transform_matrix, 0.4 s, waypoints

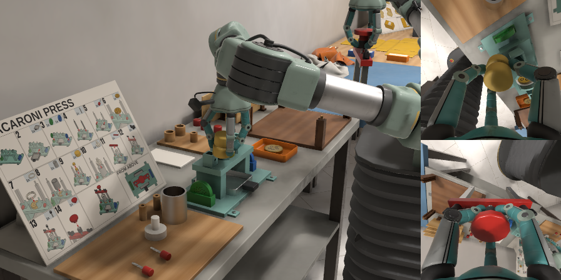R 275 -297 337, 0 0 -100, 24 97 0, 20, tips 0 -19 146, 16 8 145, -16 8 145. L 497 137 162, 0 0 -100, 99 -12 0, 32, tips 0 43 146, 14 -8 150, -12 -5 146. Base. Camera 102 1189 620, 36 -86 -37, -92 -39 0
right matrix: -0.971 0.240 -0.002 0.275 0.240 0.971 0.004 -0.297 0.003 0.003 -1.000 0.337; gripper: 0.020; thumb: 0.000 -0.019 0.146; index: 0.016 0.008 0.145; middle: -0.016 0.008 0.145
left matrix: 0.124 0.992 -0.005 0.497 0.992 -0.124 -0.001 0.137 -0.001 -0.005 -1.000 0.162; gripper: 0.032; thumb: 0.000 0.043 0.146; index: 0.014 -0.008 0.150; middle: -0.012 -0.005 0.146
base: 0.000 0.000 0.000

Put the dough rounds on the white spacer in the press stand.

right matrix: -0.971 0.240 -0.001 0.274 0.240 0.971 0.004 -0.296 0.002 0.004 -1.000 0.340; gripper: 0.035; thumb: 0.002 0.019 0.118; index: -0.023 -0.019 0.104; middle: 0.019 -0.017 0.110
left matrix: 0.124 0.992 0.006 0.522 0.992 -0.124 -0.004 0.061 -0.003 0.006 -1.000 0.172; gripper: 0.017; thumb: 0.000 0.037 0.145; index: 0.011 -0.001 0.147; middle: -0.011 -0.003 0.145
